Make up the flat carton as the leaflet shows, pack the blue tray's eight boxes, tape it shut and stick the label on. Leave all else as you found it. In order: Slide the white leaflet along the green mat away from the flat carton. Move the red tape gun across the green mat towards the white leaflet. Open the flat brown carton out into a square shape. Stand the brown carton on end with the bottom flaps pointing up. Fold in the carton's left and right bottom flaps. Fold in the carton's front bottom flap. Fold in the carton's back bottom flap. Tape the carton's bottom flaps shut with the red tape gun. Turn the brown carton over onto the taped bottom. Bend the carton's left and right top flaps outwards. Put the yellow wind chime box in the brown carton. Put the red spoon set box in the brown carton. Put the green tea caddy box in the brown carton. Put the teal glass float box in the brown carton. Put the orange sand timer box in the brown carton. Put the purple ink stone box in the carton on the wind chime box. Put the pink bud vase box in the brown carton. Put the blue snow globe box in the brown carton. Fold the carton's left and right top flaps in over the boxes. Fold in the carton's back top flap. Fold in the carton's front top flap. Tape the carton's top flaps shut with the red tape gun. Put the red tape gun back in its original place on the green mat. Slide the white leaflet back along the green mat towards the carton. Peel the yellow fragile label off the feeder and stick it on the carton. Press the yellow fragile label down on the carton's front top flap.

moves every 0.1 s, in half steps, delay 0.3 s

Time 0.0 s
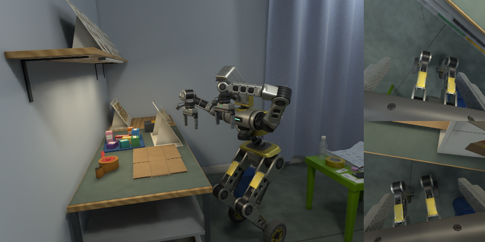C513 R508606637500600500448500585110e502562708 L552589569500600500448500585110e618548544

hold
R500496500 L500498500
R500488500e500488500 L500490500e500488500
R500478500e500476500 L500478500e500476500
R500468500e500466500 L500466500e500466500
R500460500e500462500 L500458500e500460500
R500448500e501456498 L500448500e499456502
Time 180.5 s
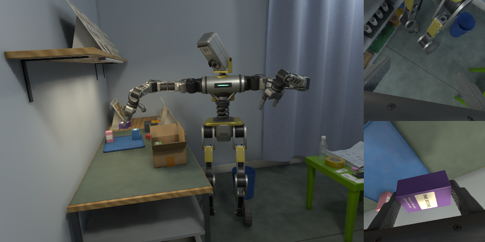C513 R406592629459591502493500400079e440542697 L622574606476587544587500549110e686544631

R589474436500490500500e500510436
R590484434500490500500
R591494433500490500500
R594500432500490500500
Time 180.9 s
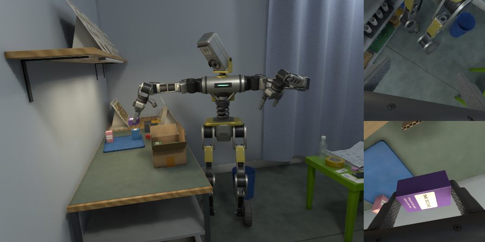C513 R425584615459591499501500400079e440545684 L622574606476587544587500549110e686544631

R594502432500490500500
R593502434500488500500
R593504434500488500500e532500419
R587502437498490499500e534480423
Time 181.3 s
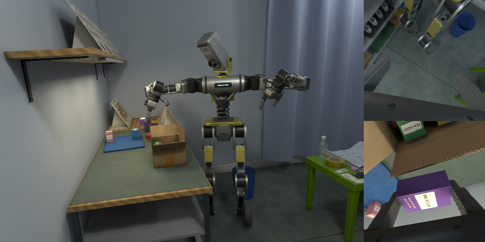C513 R444583601459591497508500400079e444548667 L622574606476587544587500549110e686544631

R554500460e522480452
R519498487
R500498500
hold
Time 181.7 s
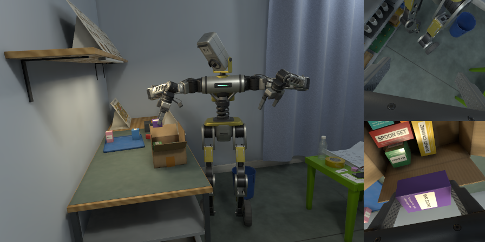C513 R463584588459591494516500401079e450547652 L622574606476587544587500549110e686545631

R498506499
R494540498
R490578497
R488598496
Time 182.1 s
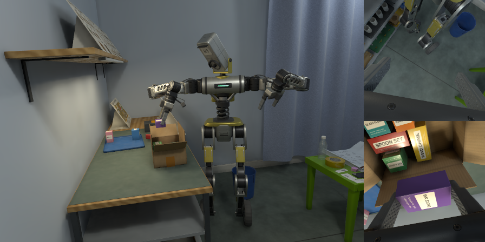C513 R464584587460591493516500401079e450547652 L622574606476587544587500549110e685545631

R491598496
R492594497
R494588495
R497570498
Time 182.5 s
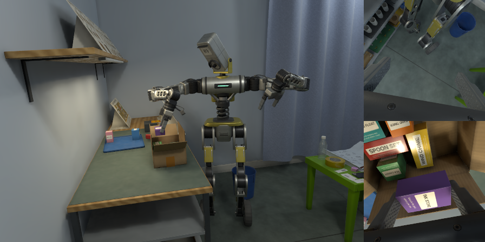C513 R462600586460591493516500401079e450553654 L622574606476587544587500549110e685545631

R500552500
R500536500
R500528500500498500510
R500516500500498500506
